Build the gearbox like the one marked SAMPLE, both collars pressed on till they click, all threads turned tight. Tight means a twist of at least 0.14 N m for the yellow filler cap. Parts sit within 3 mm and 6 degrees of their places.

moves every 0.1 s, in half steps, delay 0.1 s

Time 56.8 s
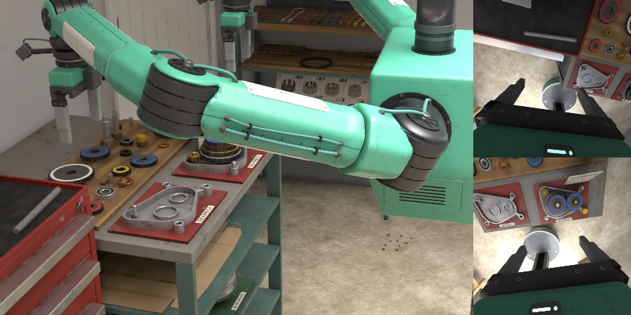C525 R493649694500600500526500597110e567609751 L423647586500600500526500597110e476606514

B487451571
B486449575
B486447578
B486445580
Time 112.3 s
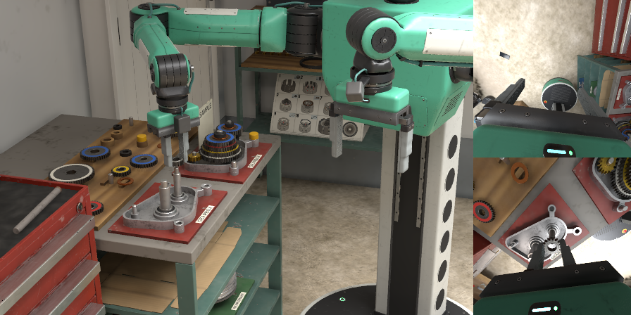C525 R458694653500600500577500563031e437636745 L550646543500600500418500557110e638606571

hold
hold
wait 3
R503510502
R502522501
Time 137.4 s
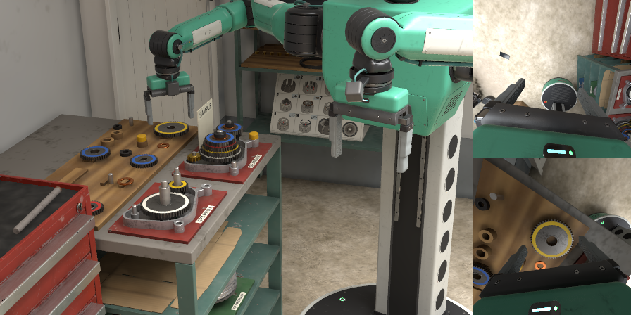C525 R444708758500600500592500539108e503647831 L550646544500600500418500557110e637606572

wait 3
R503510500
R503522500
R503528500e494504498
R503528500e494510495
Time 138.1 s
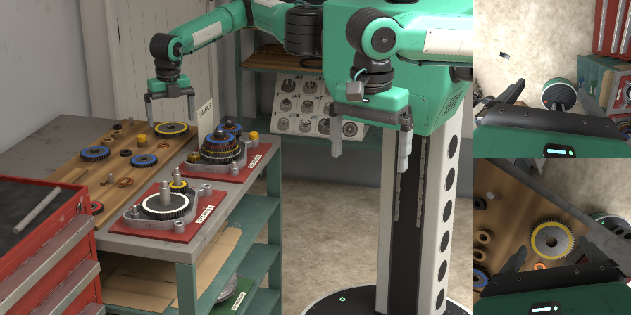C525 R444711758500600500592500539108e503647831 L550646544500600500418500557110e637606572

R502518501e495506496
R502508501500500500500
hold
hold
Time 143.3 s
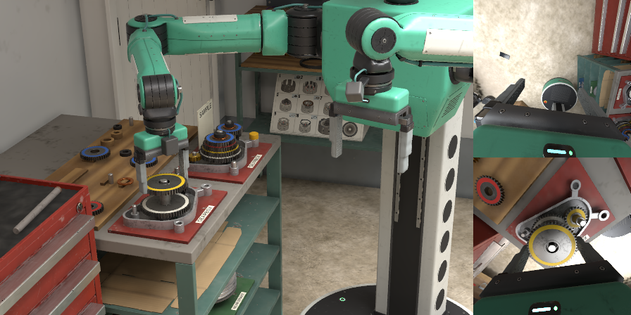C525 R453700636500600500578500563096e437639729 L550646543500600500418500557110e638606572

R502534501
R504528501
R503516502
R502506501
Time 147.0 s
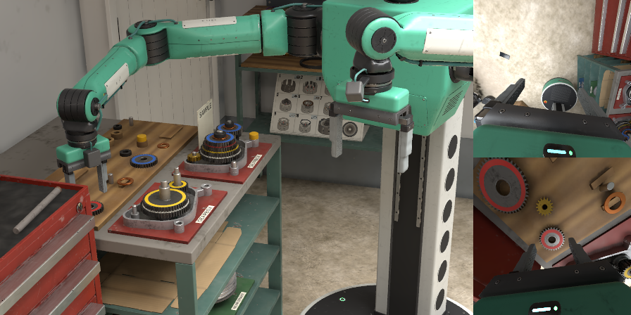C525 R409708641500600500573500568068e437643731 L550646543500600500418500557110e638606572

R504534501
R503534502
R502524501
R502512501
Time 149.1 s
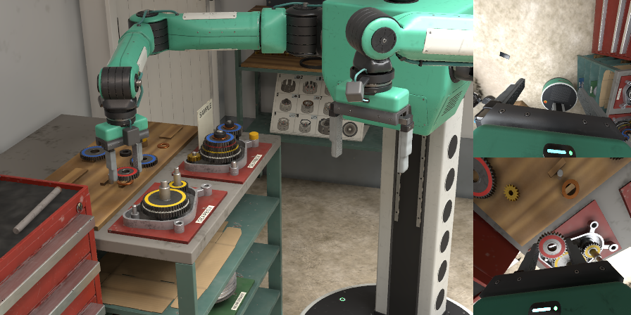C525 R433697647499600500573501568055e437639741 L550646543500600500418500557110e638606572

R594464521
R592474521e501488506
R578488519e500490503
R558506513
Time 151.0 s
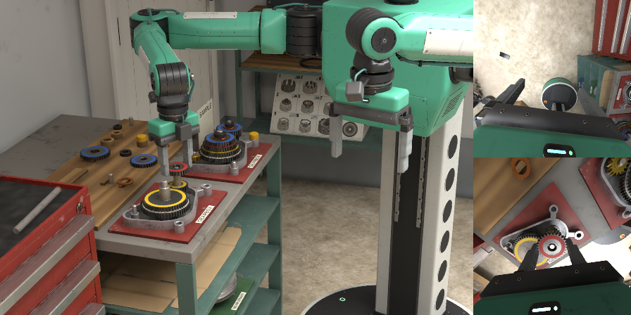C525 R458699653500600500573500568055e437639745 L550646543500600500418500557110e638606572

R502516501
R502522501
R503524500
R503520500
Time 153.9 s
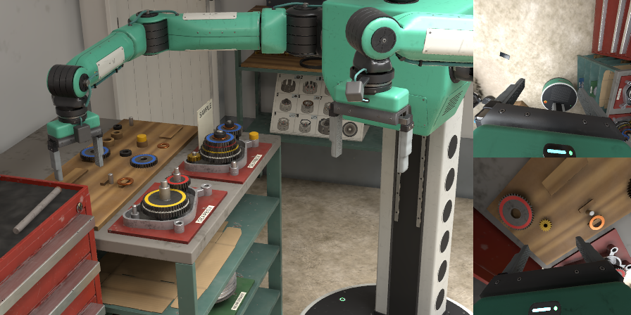C525 R402698652501600500573500568096e437640739 L550646544500600500418500557110e638606571

R411518499
R428522499
R448526499
R471524498500500500500
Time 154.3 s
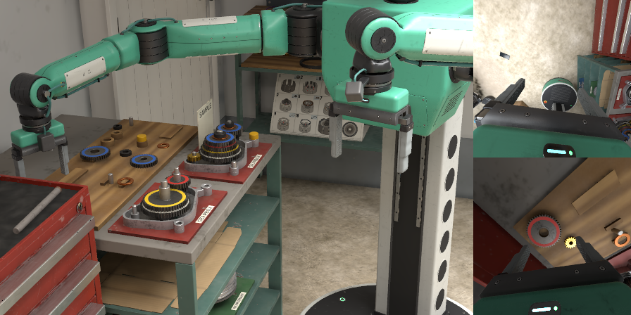C525 R382702652500600500573500568096e437642726 L550646543500600500418500557110e638606571

R493516500
R502508501
R504502501500500503500
R503498500
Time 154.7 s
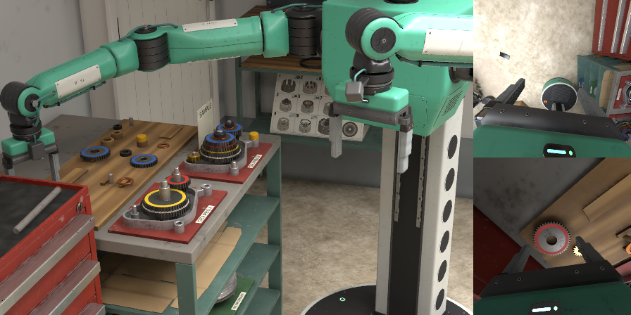C525 R376707652501600500573500568096e438644722 L550646543500600500418500557110e638606571

hold
hold
hold
hold
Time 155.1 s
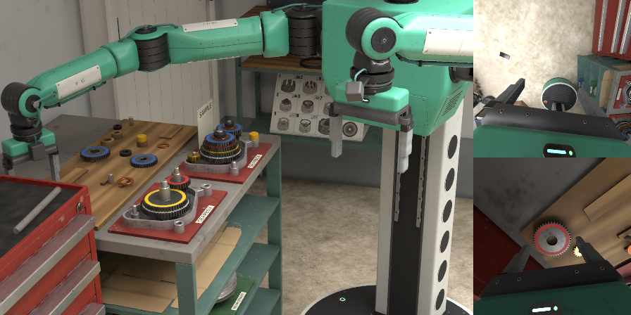C525 R376708651500600500573500568096e438644722 L550646543500600500418500557110e638606571

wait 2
R504510501
R503522502
R503528502
R503526500
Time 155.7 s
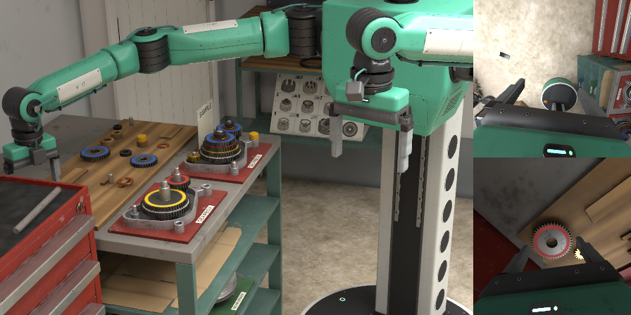C525 R376711652500600500573500568096e438645722 L550646543500600500418500557110e638606571

R503518500
R504510501
hold
R503498502
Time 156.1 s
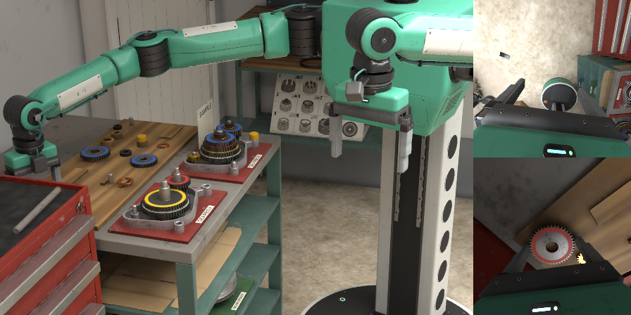C525 R376715651500600500573500568096e438648721 L550646543500600500418500557110e638606571

hold
hold
R503496500500500500460
R503496500500500500460
R503496502500500500460
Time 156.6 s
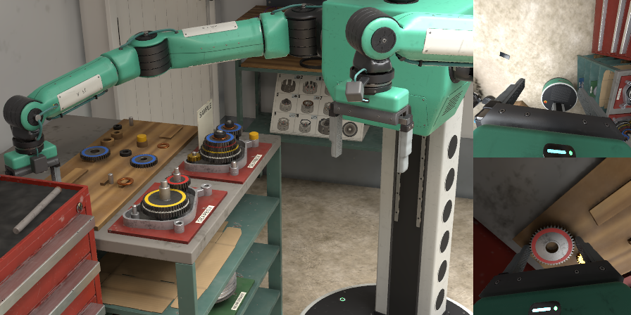C525 R376715651500600500573500568084e438648721 L550646544500600500418500557110e638606571

R503496502500500500490
R503494502500500500490
R507482500500500500490
R516466499500502500500
R540450493499504502500
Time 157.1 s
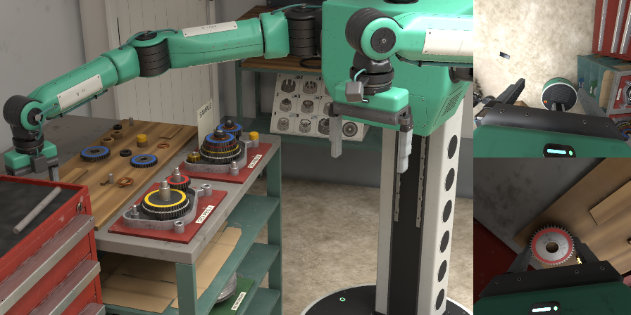C525 R376715651500600500573500568084e438647721 L550647543500600500418500557110e638606571

R570444487499506502500
R589448484500508500500
R597460480500508500500
R600466480500506500500e497482520
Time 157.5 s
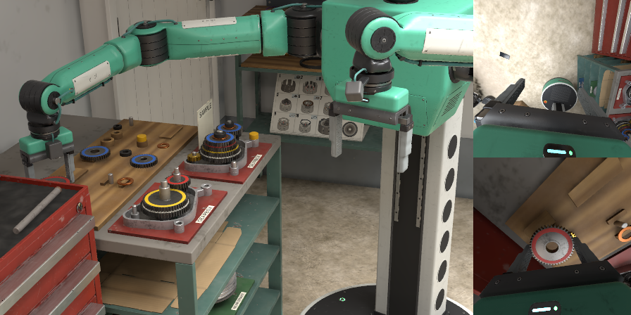C525 R389705649500600500576500565084e437643730 L550646544500600500418500557110e638606571

R600468480500506500500e500482513
R600464480498508499500e500488507
R600466480500508497500e500492500
R600466480500508500500e500490493
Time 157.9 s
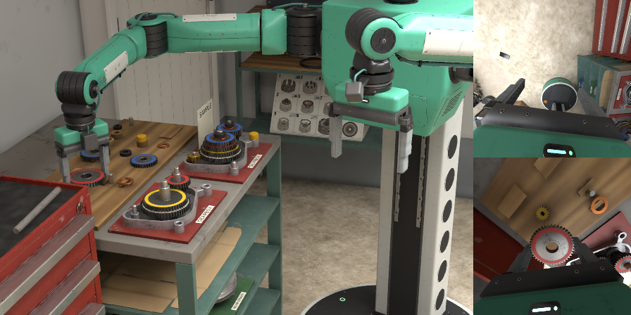C525 R410699645499600500579501561084e437639736 L550647543500600500418500557110e638606571

R600468480500506500500e501486486
R600470480500506500500
R598472479500508500500
R597478480498508499500
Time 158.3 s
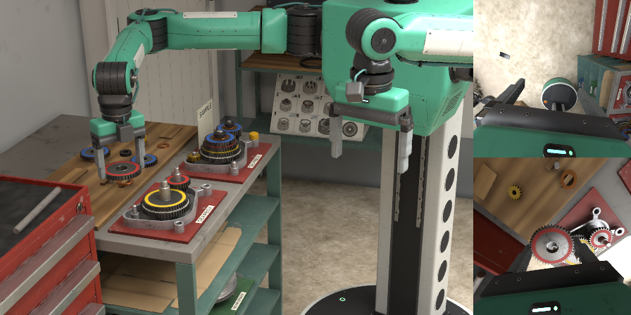C525 R429693641499600500582500557084e437637735 L550647543500600500418500557110e638606571

R592486481498506499500
R571500486500504500500
R549512492500504500500
R525516496
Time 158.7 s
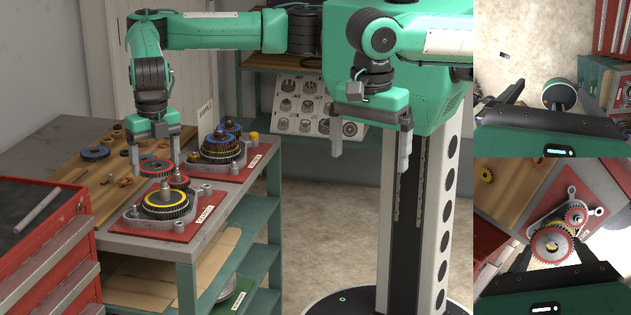C525 R450691637499600500585501553084e437636730 L550646543500600500418500557110e638606571

R509512502
hold
hold
hold
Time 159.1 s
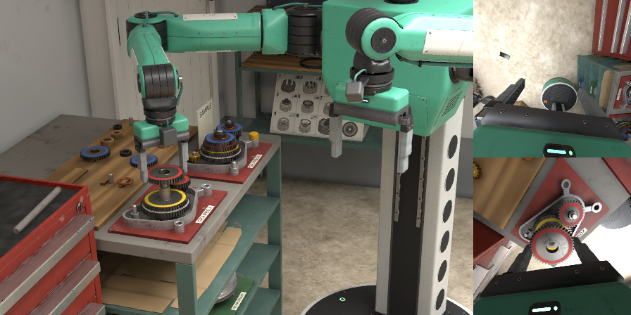C525 R453694636500600500586500552084e437638729 L550647543500600500418500557110e638606571

hold
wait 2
R500506500
R500518500
R503520500
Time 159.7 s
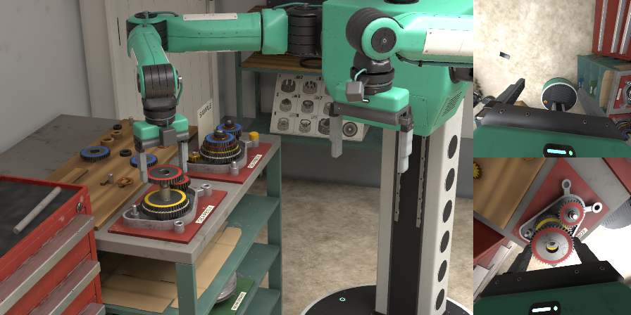C525 R453695636500600500586500552084e437638729 L550646543500600500418500557110e638606571

R504516501
R503510502
R502508501
R502512501
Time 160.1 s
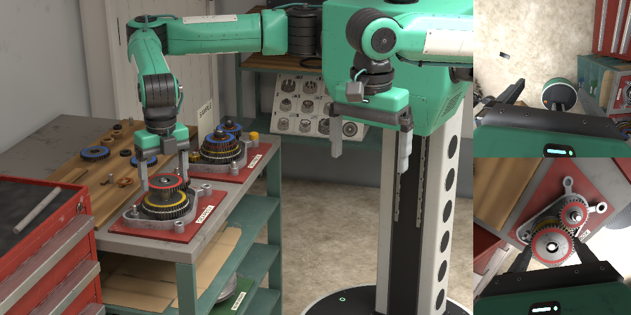C525 R453699636500600500586500552084e437640729 L550647543500600500418500557110e638606571

R502520501
R502524501
R503520502e500502493
R503514502
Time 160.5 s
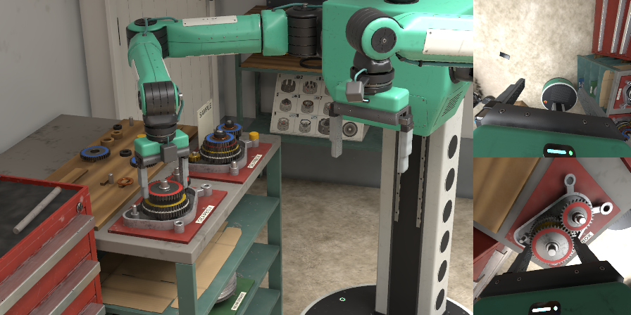C525 R453704636500600500586500552084e437642729 L550647543500600500418500557110e638606571

R503506500
hold
R502500501500500500500
hold
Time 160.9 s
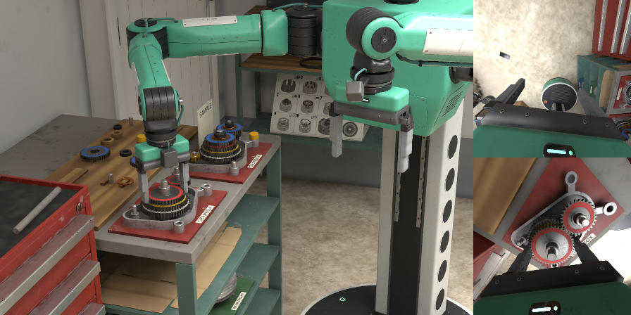C525 R453706636500600500586500552084e437642728 L550646544500600500418500557110e638606571

hold
R502500501499500502510
R502500501499500502506
hold
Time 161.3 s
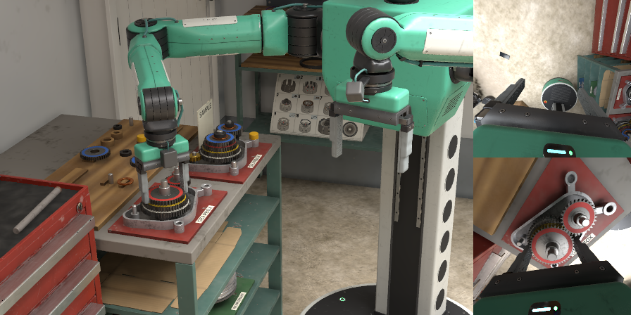C525 R453707636501600500586500552088e437642729 L550646543500600500418500557110e638606571

hold
R502496501
R502482501
R500464503
R499438512
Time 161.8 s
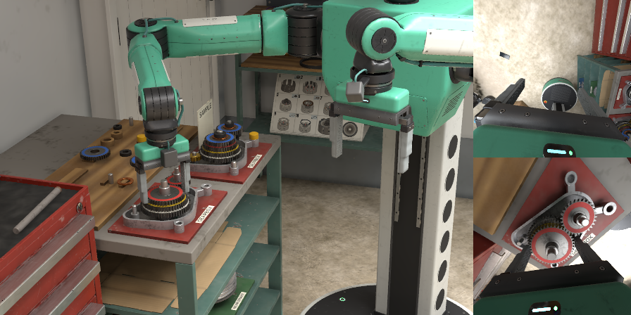C525 R453705636500600500586500552090e437641729 L550647543500600500418500557110e638606571

R495422526
R486440559
R476474589502500501488
R471494603
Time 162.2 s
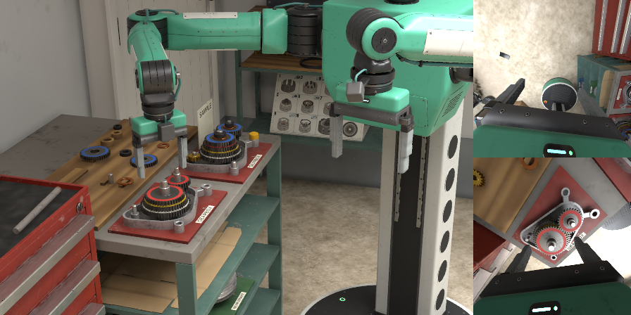C525 R451692643500600499585501552090e437637736 L550647543500600500418500557110e638606571

R471500603501500498500
R472506601
R472514601
R471520598
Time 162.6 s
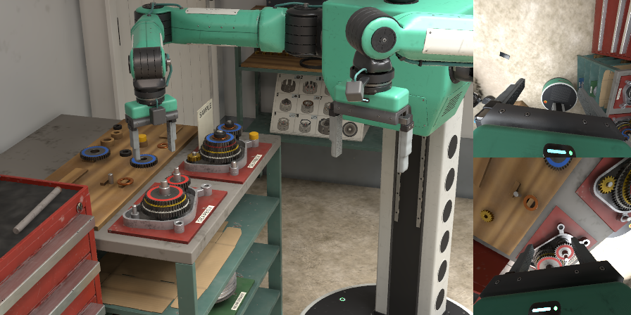C525 R444692665500600500585500552078e439639759 L550646544500600500418500557110e638606571

R471522598
R473524600
R474524598
R475526594
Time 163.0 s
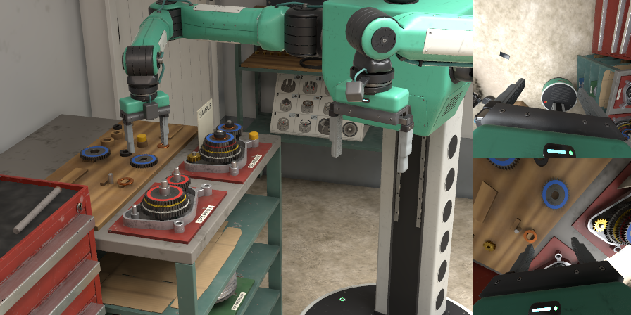C525 R438697684500600500585500552078e447641781 L550646544500600500418500557110e638606571

R478528586502500501500
R484530565
R490530543
R494522521
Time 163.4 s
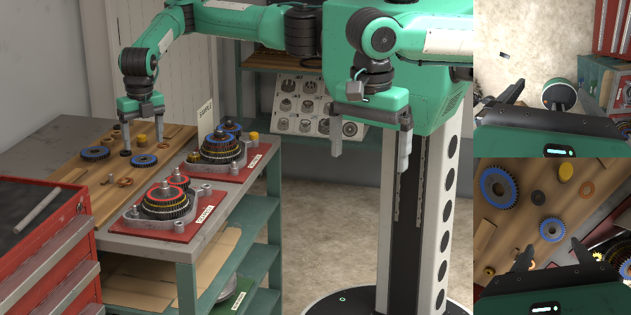C525 R432704703500600500586500552078e455641796 L550646544500600500418500557110e638606571

R501514506
hold
hold
R502498501
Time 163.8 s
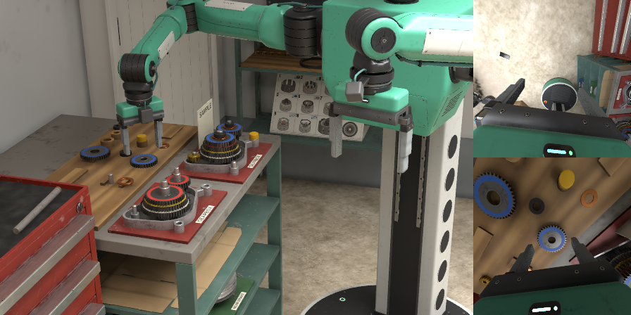C525 R431709707500600500585500552078e457641797 L550647543500600500418500557110e637606571

R502498501
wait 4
R503510500
R503524500
R503532500
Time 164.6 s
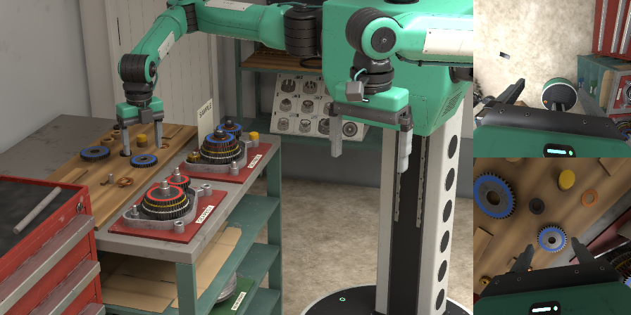C525 R431709707500600500586500552078e456641797 L550646544500600500418500557110e637606571

R502534501
R502524501
R504512501
hold
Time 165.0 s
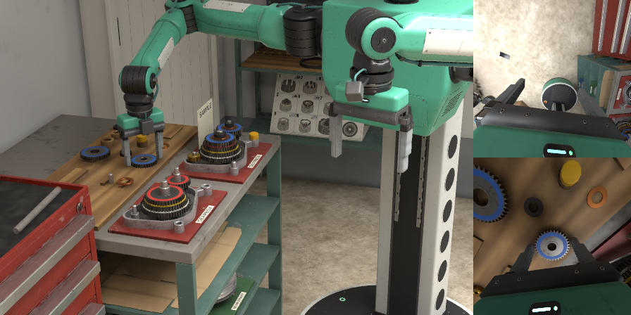C525 R431716707500600500586500552078e456641796 L550646544500600500418500557110e637606571

R503498500
hold
hold
R502496501500500500460
R502496501500500500460
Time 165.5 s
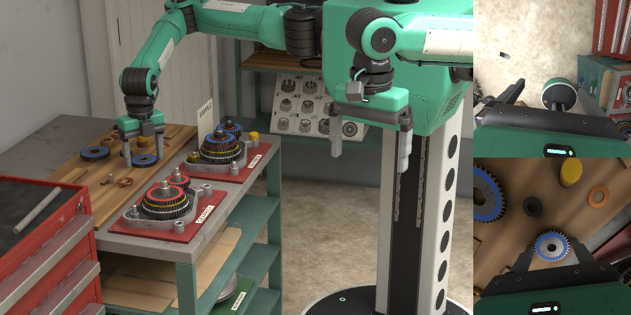C525 R431717707500600500586500552078e456641796 L550646544500600500418500557110e637606571

R503498500500500500460
R503498500500500500490
R503490500500500500490
R504478498500500500490
R512460481
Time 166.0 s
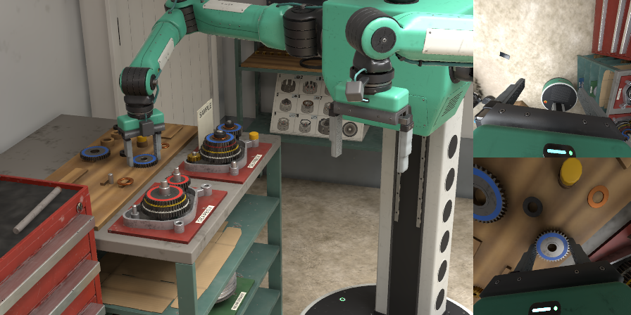C525 R431717707500600500586500552065e456641796 L550646544500600500418500557110e637606571

R524446458
R533444440
R538450426
R541456421e462494431 Le496502499
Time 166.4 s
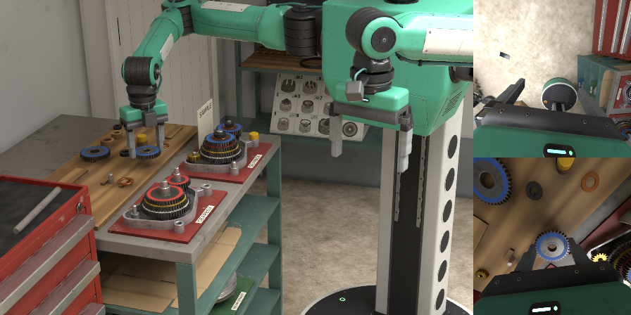C525 R435707699500600500586500552065e452641791 L550646544500600500418500557110e638606571

R543458420
R543456420
R544458421
R543460420
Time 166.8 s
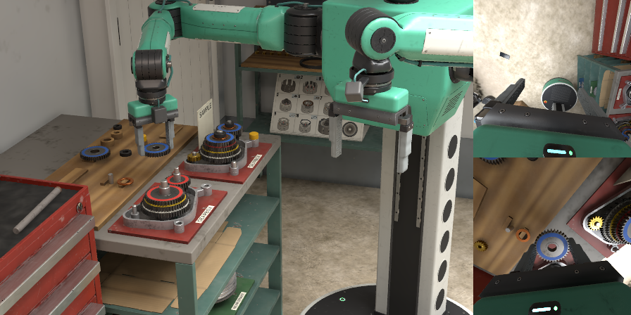C525 R444698682500600501586500552065e444640775 L550646543500600500418500557110e638606571

R543464420
R541472421
R539480424497500500500e485488414
R534492438e491488426
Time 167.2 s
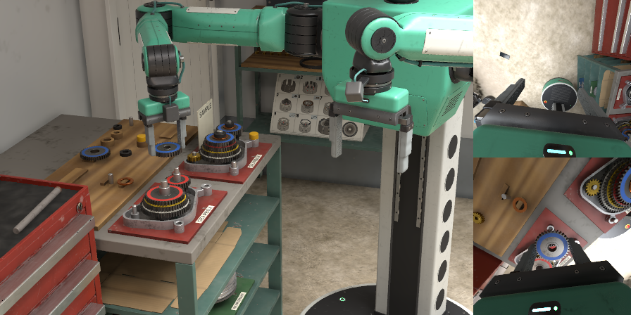C525 R453691664500600501586500552065e439638756 L550646543500600500418500557110e638606571

R527508458
R515516476
R506512492
R502506501
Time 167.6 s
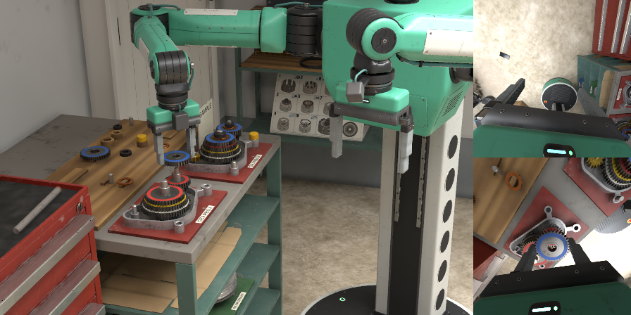C525 R458693653500600500586500552065e437637745 L550647543500600500418500557110e638606571

hold
hold
hold
hold
hold
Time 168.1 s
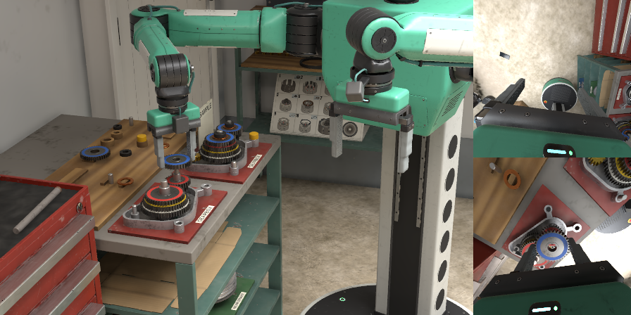C525 R458694653500600500586500552065e437637745 L550646543500600500418500557110e638606571

hold
R502508501
R502520501
R502522501
R503516500
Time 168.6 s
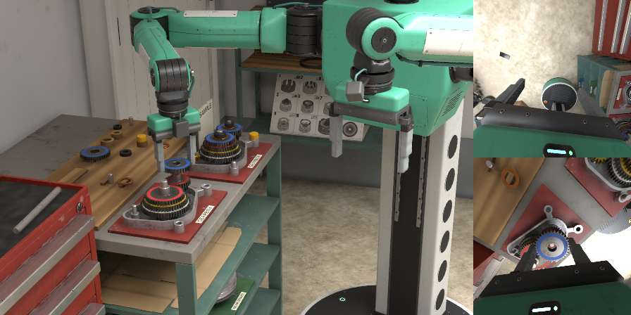C525 R458697653500600500586500552065e437638745 L550646543500600500418500557110e638606571

R503510500
R502508501
R502512501
R502516501
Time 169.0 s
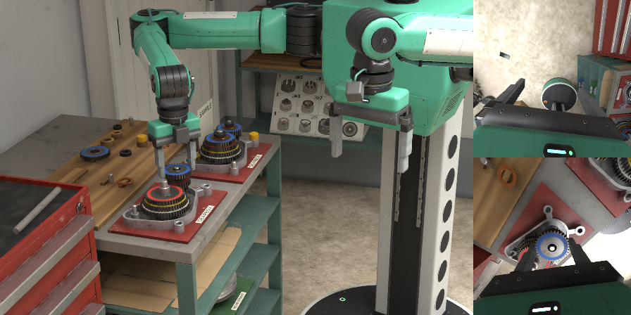C525 R458700653500600500586500552065e437639745 L550646543500600500418500557110e638606571

R502514501
R502508501
R503502500
hold
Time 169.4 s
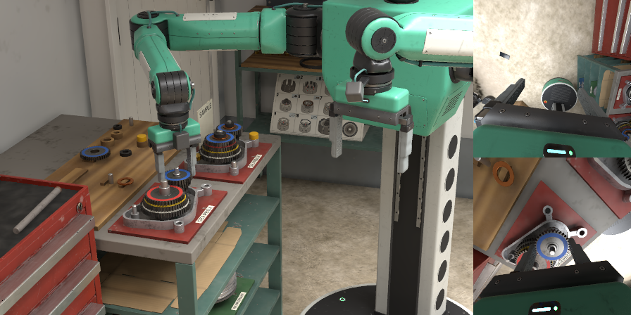C525 R458704653500600500586500552065e437641745 L550646543500600500418500557110e638606571

hold
hold
R502500501500500500510
R502500501500500500507
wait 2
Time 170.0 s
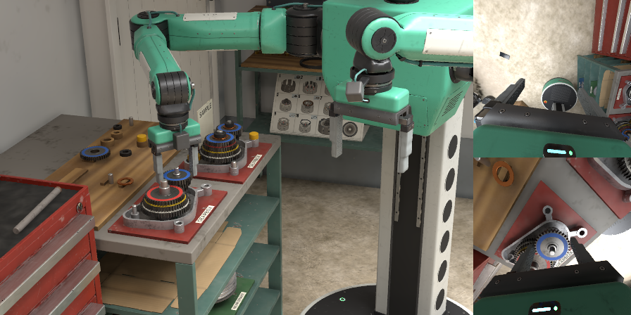C525 R458704653500600500586500552072e437641745 L550647543500600500418500557110e638606571

R503490502
R503474502
R496454509
R480438523
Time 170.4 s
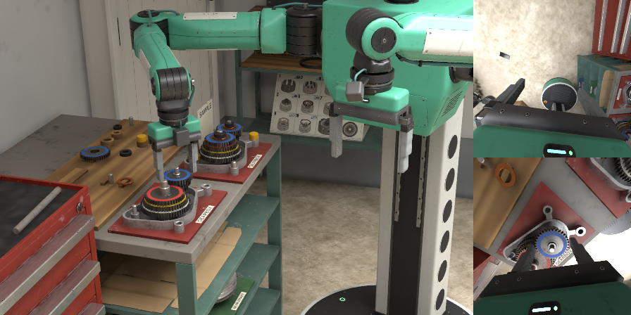C525 R458700654500600500586500552072e437640745 L550646543500600500418500557110e638606571

R462446544
R444474565
R433496577500500500514e515500576
R430508577e518500576
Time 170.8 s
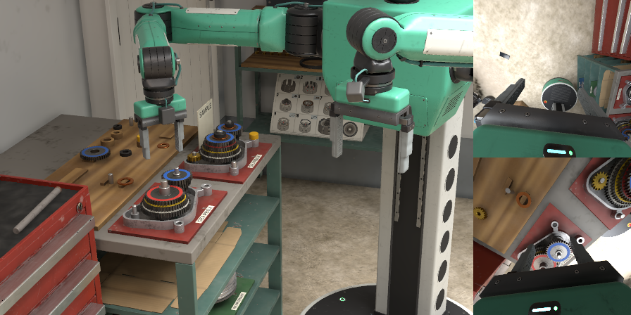C525 R448692664500600500586500552072e438638756 L550646543500600500418500557110e638606571

R431512576502500501500
R431512578
R431514578
R431514578
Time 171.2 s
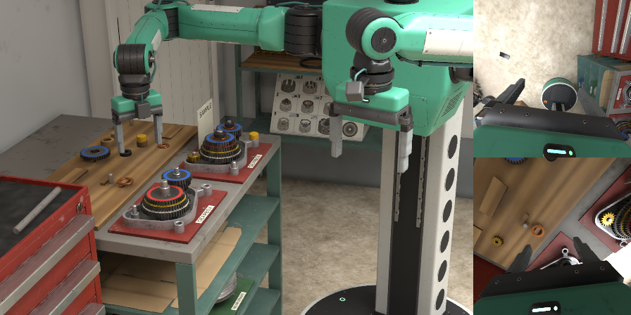C525 R432695681500600500586500552086e443639773 L550646543500600500418500557110e638606571

R433514577
R433514577
R434514575
R433514577
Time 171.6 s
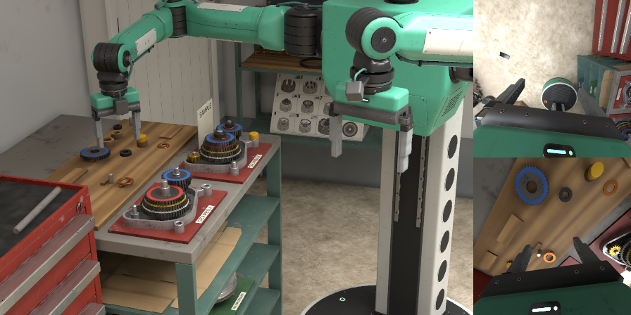C525 R418698696500600500586500552086e449641785 L550646544500600500418500557110e638606571

R434514575
R437516570
R450518557
R466524542
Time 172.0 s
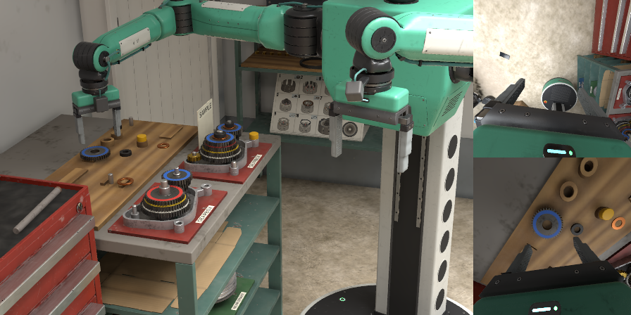C525 R402703714500600499586500552086e453641792 L550646544500600500418500557110e638606571

R481524526
R493516510
R502508501
R503502500
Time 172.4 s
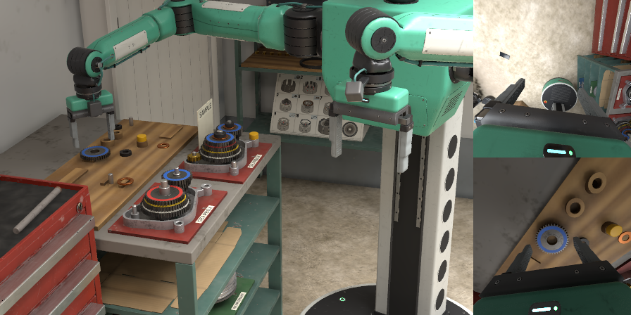C525 R397708718500600499586500552086e454641793 L550646544500600500418500557110e638606571

hold
R503496500501500498500
hold
hold
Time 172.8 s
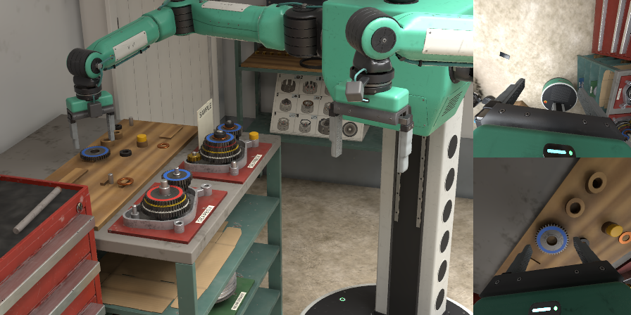C525 R397708718500600500586500552086e454641793 L550646544500600500418500557110e638606571

hold
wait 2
R502510501
R502522501
R504528501
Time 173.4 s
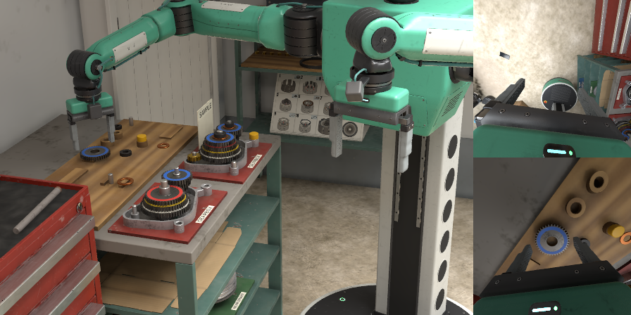C525 R397710718500600500586500552086e453641793 L550646544500600500418500557110e638606571

R504530501
R503522502
R502508501
R503500500
